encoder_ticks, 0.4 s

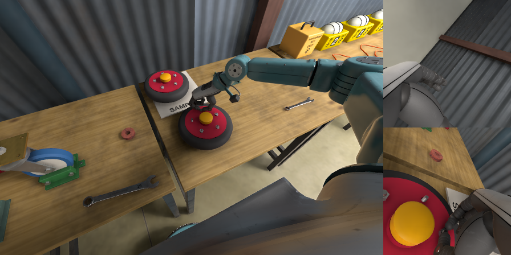R joints 73 59 -83 94 92 -44 -26, 513 -253 55, 0 -1 -100, 58 82 -1, 0, tips 18 36 106, 18 59 108, 6 43 69. L joints 32 99 20 133 34 -80 145, 433 438 631, 100 -9 2, -8 -96 -26, 96, tips 15 12 123, 21 -106 124, 4 -106 125. Torso joints 308. Base. Head -25 54. Camera 133 -31 534, 53 -25 -81, -42 -91 0
2882,2715,1104,3121,3098,1553,1749,0,18,36,106,18,59,108,6,43,69,2417,3174,2279,3560,2437,1143,3696,96,15,12,123,21,-106,124,4,-106,125,308,0,0,2048,1762,2661

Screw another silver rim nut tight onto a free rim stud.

2871,2631,1164,2950,3300,1354,1298,4,18,33,106,18,62,108,6,43,71,2417,3174,2279,3560,2437,1143,3696,96,15,12,123,21,-106,124,4,-106,125,308,0,0,2048,1762,2661
